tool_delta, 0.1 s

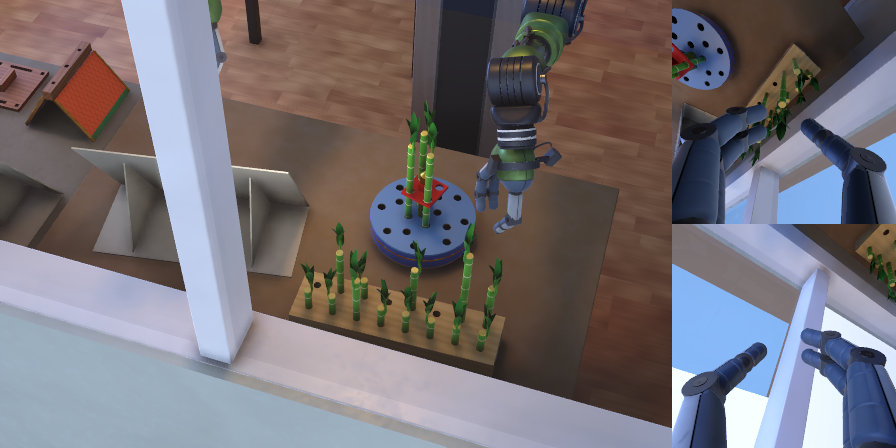R -260 1053 1205, -15 76 -63, 93 32 17, 34, tips 0 -26 146, 12 25 147, -12 25 147. L 236 1245 1078, -16 99 -5, 28 0 -96, 34, tips 0 26 146, 12 -25 146, -12 -25 147. Base. Camera 1602, -1 76 65, 100 2 0

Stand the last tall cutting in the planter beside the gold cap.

R500500500500500500501t500500500i500500500m500500500 L503500541500500500499t500499500i500502500m500501500 B500500500
